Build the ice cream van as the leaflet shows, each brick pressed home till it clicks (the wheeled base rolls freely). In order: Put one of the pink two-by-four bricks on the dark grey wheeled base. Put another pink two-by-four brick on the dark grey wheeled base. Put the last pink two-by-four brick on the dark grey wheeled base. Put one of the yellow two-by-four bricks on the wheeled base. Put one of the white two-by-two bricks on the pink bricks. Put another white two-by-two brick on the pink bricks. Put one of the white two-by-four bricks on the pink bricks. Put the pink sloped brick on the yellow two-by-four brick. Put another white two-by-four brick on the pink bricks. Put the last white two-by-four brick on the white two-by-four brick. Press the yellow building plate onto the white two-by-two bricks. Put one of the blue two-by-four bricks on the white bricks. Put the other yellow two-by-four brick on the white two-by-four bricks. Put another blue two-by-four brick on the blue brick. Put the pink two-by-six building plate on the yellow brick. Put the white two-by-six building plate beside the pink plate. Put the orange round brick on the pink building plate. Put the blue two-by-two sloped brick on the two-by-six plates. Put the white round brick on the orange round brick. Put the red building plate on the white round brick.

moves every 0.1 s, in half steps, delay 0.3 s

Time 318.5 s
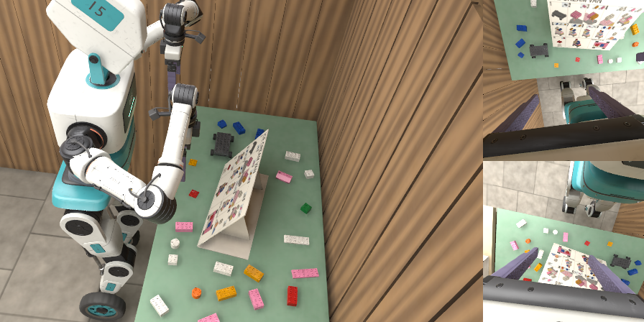C548 R485767485500600501498499600128e472733416 L468753561500600500502500400128e475720625

B500500574
B500500570
B500500566
B500500562
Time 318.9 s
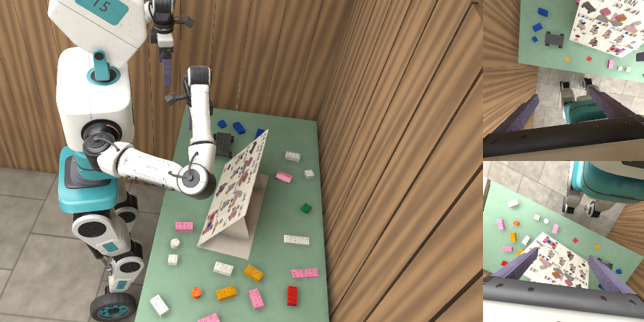C548 R492767507500600500474500596128e496733437 L457753576500600500526500404128e448720640

B500500557
R500500497 B500500552
B500500546
B500500539
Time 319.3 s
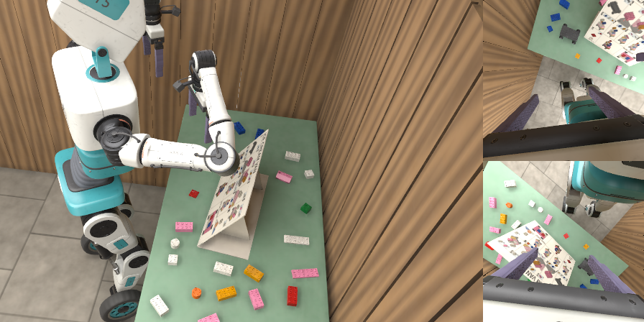C548 R494767526500600500455500589128e512733459 L446753586500600500545500411128e423720648

B500500532
L503500500 B500500526
B500500519
B500500512
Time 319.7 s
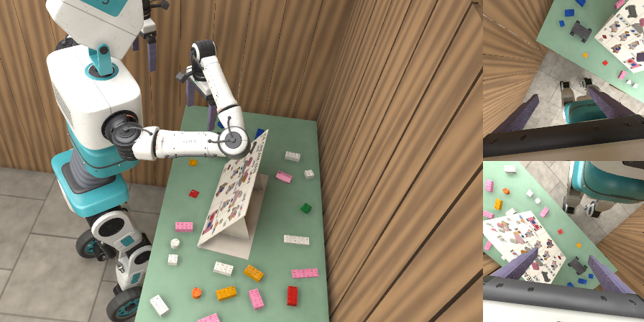C548 R493767538500600500443500582128e521733475 L437753592500600500557500418128e405720650

hold
hold
hold
R499516489499504502460e498496480
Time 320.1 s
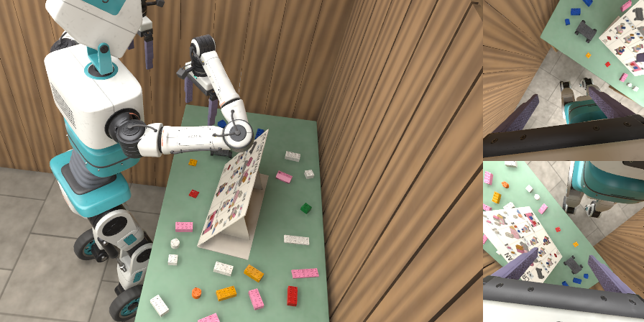C548 R492767543500600500439500579128e524733483 L434753594500600500561500421128e397720650

R495534475497506503460e497496461
R492554459495510506460e495498435
R493570447495514509460e489504420
R490582437494518510460e487522416
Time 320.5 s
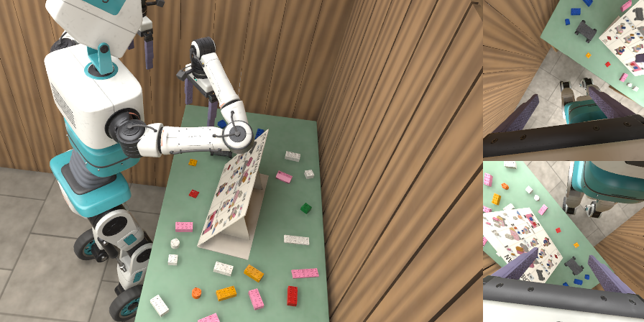C548 R492769541499600500441500581128e524733481 L434753594500600500561500421128e397720650

R487590434492518512464e486540417
R487592434494518513500
R489590433494520513500
R487590432494520513500
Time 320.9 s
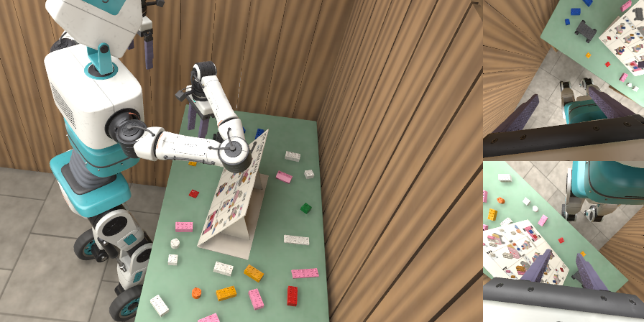C548 R490786529492600496450500587055e521735465 L434753594500600500561500421128e397720650

R487592432495518512500
R487592434495518512500
R487590434495518512500
R487590434495518512500
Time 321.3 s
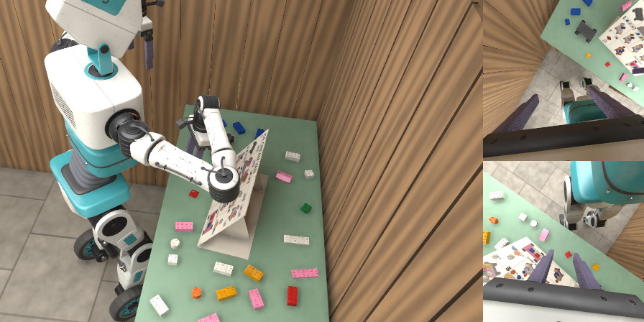C548 R487807514481598493464499593051e515745447 L434753594500600500561500421128e397720650

R489590436495518512500
R490590437497518513500
R491588443498518512500
R491578455498516509500
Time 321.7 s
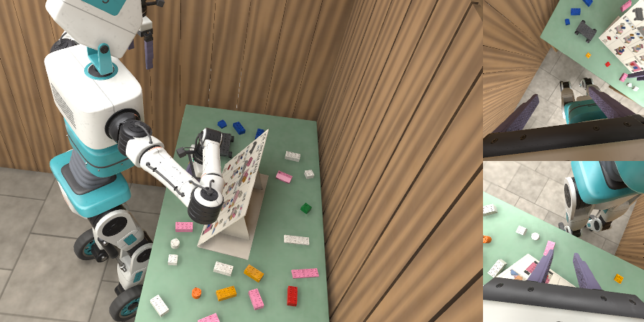C548 R484827499470595493477500597051e503749431 L434753594500600500561500421128e397720650

R493564468499512507500
R497548482499508504500
R500532494499506502500
R500516500
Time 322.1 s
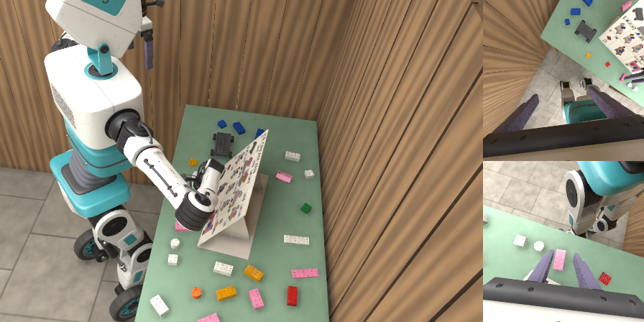C548 R482846487461592496490500599051e496749425 L434753594500600500561500421128e397720650

hold
hold
hold
hold
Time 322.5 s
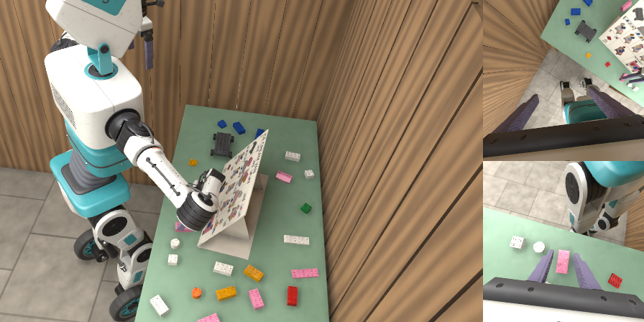C548 R482852486459591497494500600051e497750425 L434753594500600500561500421128e397720650

R512514502
R520528504
R515530504
R504524501
R500520500
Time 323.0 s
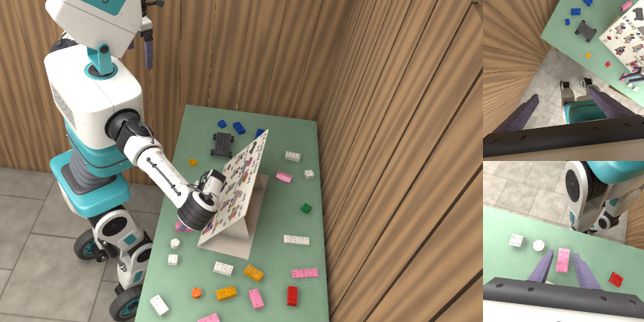C548 R483854486460591497493500600051e498750426 L434753594500600500561500421128e397720649

R500518500
R500518500
R500516500
R502514501
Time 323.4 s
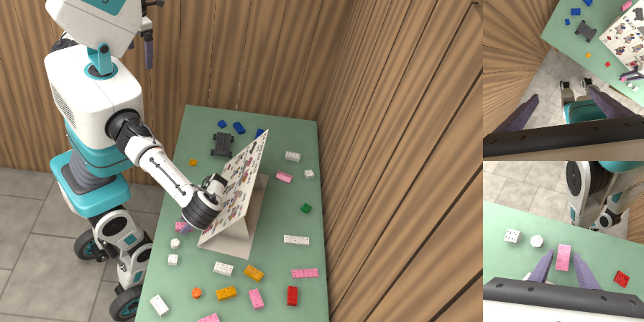C548 R484860486459591497493500600051e501753429 L434753594500600500561500421128e397720649

R500512500
hold
hold
hold
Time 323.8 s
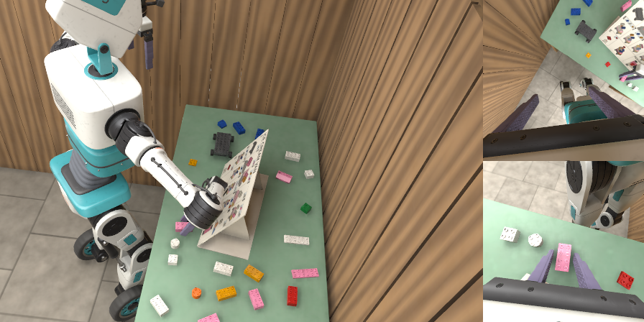C548 R484862486459591497493500600050e502754430 L434753594500600500561500421128e397720649

R500498500
R500488500
R500486500
hold
hold
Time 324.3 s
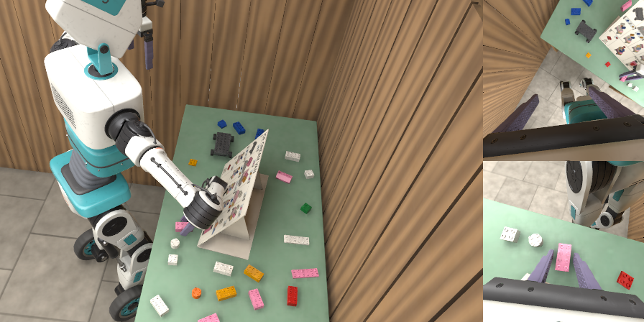C548 R484862486460591497493500600051e502754430 L434753594500600500561500421128e397720650

R500500500500500500460
R500500500500500500460
R500500500500500500460
hold
R500500500500500500466
hold
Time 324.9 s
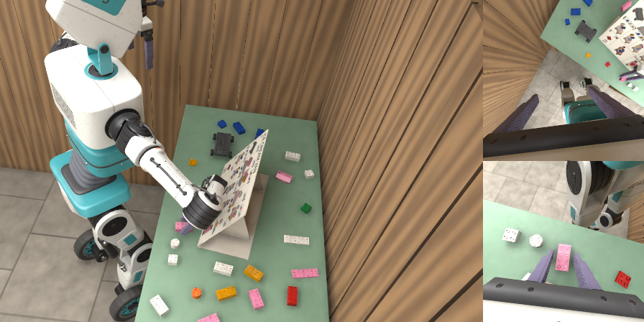C548 R484860486460591497493500600051e501754429 L434753594500600500561500421128e397720649

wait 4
R500478500
R502456504500504500500
R507444535500520500500
R514444570500538503500
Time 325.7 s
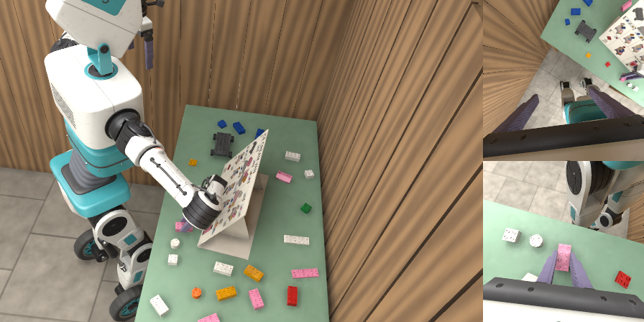C548 R484860486460591497493500600030e501754429 L434753594500600500561500421128e397720649

R523460600500548503500
R527480620500554500500e543516545
R531492628500558500500
R534494631501560498500
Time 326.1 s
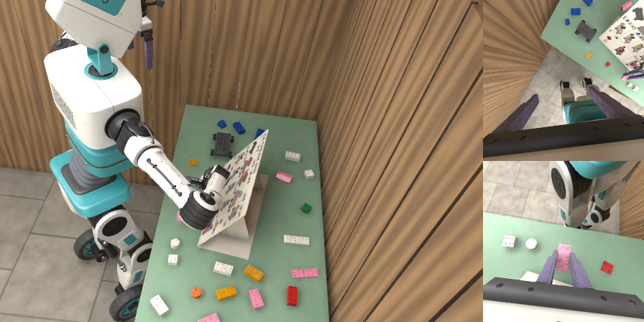C548 R486849494460591504509500600030e500751428 L434753594500600500561500421128e397720649

R532494629501558498500
R533494628501558498500
R535494629501560498500
R536494628501560498500e534518581
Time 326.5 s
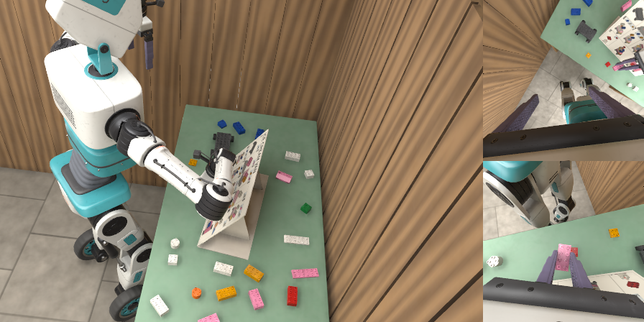C548 R493846522464591519550501587030e510756440 L434753594500600500561500421128e397720650

R536494628501558498500e531512587
R536494628501558498500
R537496626503558497500
R537498620503558497500
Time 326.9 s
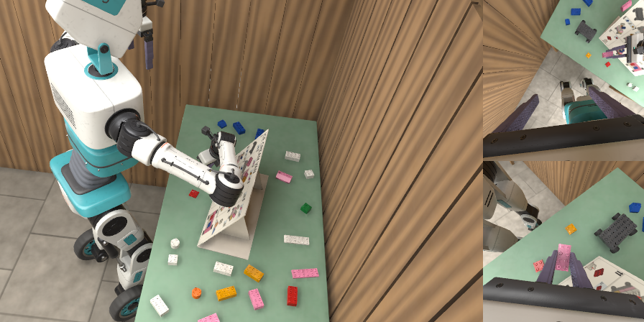C548 R500844550476592532583501556030e518760457 L434753594500600500561500421128e397720649

R531510602501552498500
R525522582501542498500
R517530548501526498500
R509532518501514498500
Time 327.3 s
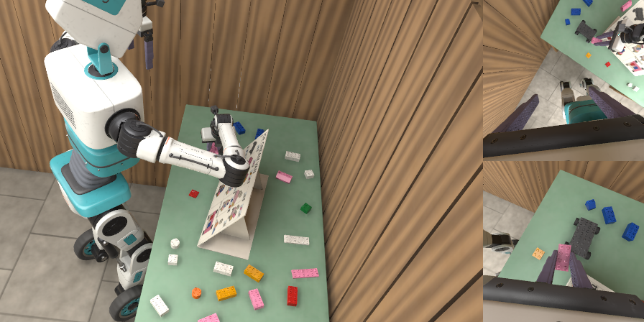C548 R508843578493592539599501516030e523764479 L434753594500600500561500421128e397720650

R504522501
hold
hold
hold
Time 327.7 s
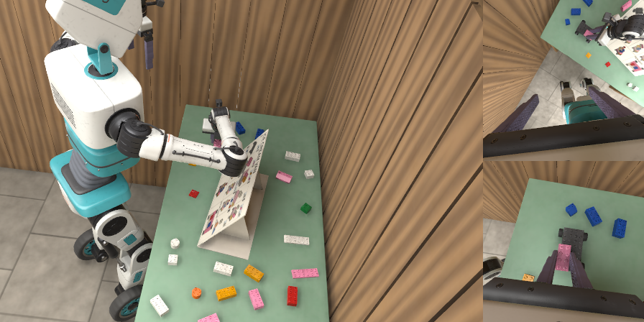C548 R512849590502592540600501494030e521769490 L434753594500600500561500421128e397720650

hold
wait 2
R505500497498500499500
R508500494
hold
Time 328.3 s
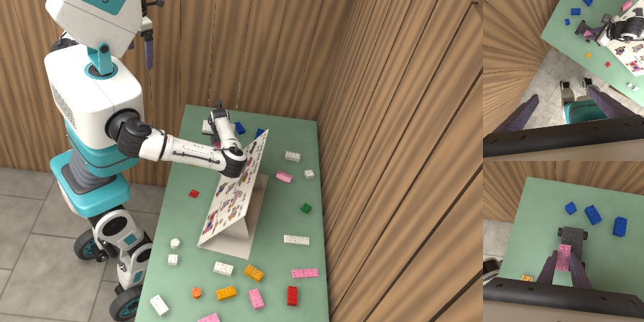C548 R512850590502591540600501494030e521770490 L434753594500600500561500421128e397720650

R501502498
R500504500
R500506500
R500508500
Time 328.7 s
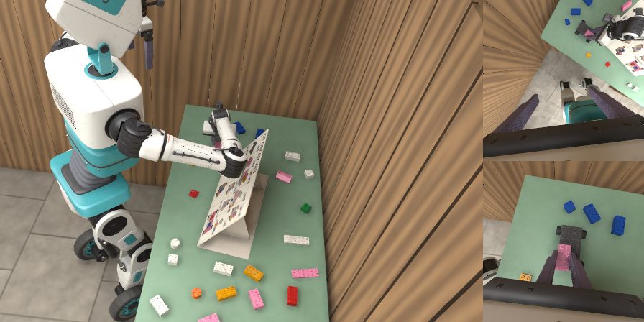C548 R513850589503592540600500493030e521770490 L434753594500600500561500421128e397720650

R500508500
R500506500
hold
hold
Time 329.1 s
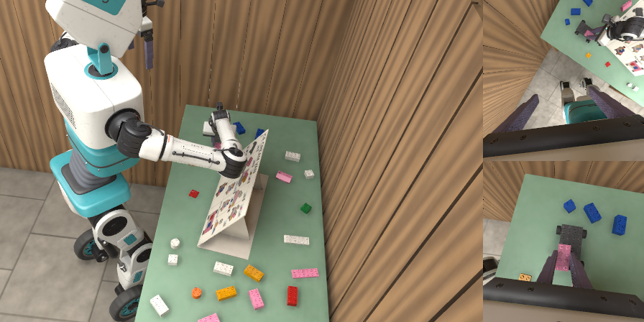C548 R513851589503592540600500494030e521770490 L434753594500600500561500421128e397720650

hold
hold
R500500497
R500496497
R500496500
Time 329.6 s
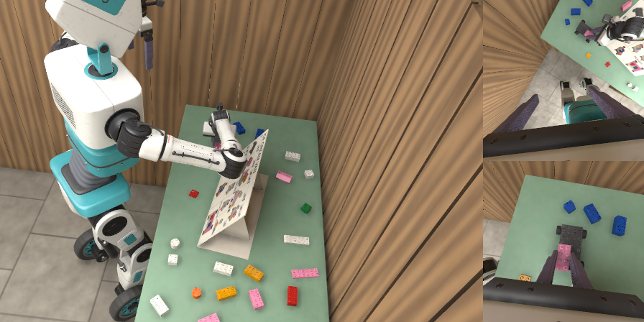C548 R513851589503591541600500494030e521770490 L434753594500600500561500421128e397720650

R500498503
R500502503
R500506500
R500506500
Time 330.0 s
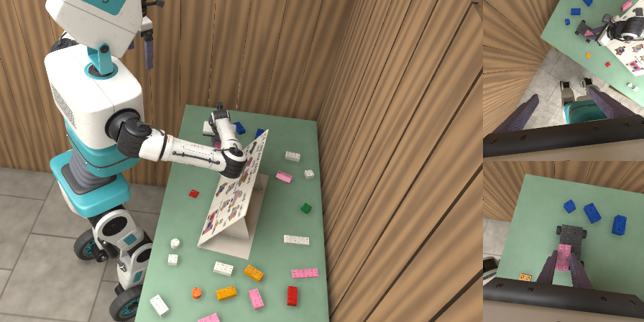C548 R513851589503592540600500494030e521770490 L434753594500600500561500421128e397720650

hold
hold
hold
hold
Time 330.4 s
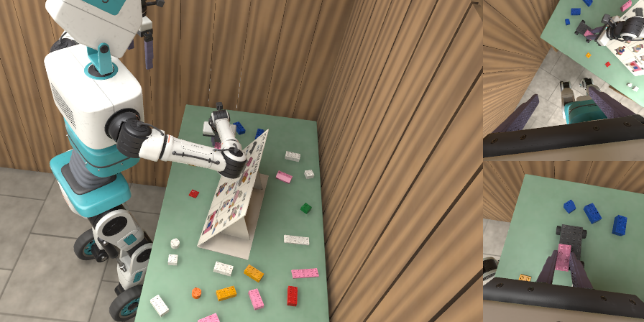C548 R513851589503592540600500494030e521770490 L434753594500600500561500421128e397720650

hold
R501512498
R501522498
R501530496
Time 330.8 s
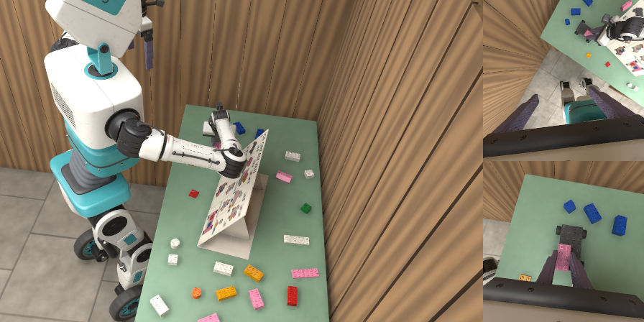C548 R513851589503592540600500494030e521770490 L434753594500600500561500421128e397720650

R501538493
R499538492
R501532490
R501520490e500498506
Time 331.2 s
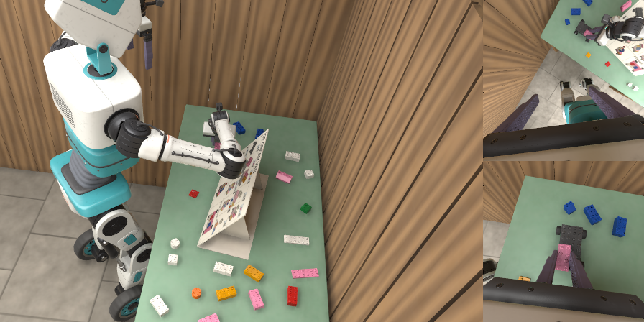C548 R513852590503591542600500494030e521771490 L433752593500600500561500421128e397720650

R501506490
R501504493
hold
hold
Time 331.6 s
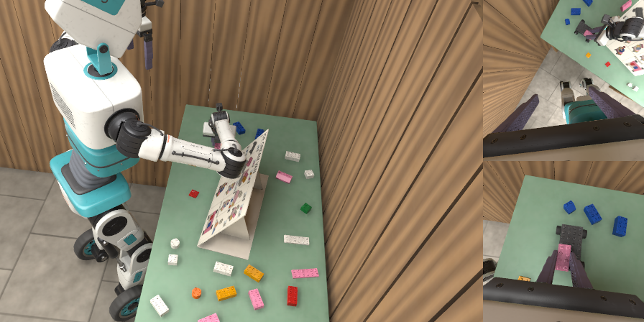C548 R513852590503591541600500494030e521771490 L434753594500600500561500421128e397720650

hold
hold
hold
R500504497496502499515
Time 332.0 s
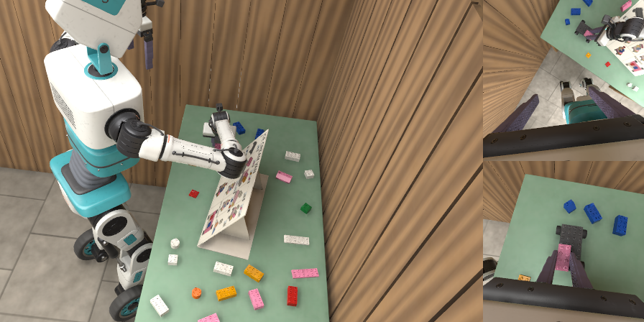C548 R513852589503591541600500494030e521770490 L434752594500600500561500421128e397720650

R501504498496502499514
R501504498497500500500
hold
hold
